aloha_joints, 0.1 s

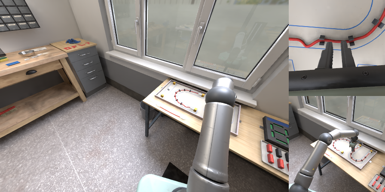R joints 6 56 -26 61 23 68 74, 678 -213 51, 0 0 -100, -97 25 0, 15. Torso joints 351. Base. Camera 14 170 659, 72 17 -67, 23 -97 0
[0.104, 0.972, -0.452, 1.062, 0.401, 1.183, 1.297, 0.13, 0.351, 0.000, 0.000, 0.000]

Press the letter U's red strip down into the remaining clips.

[0.084, 0.883, -0.427, 1.231, 0.369, 1.099, 1.139, 0.13, 0.350, 0.000, 0.000, 0.000]
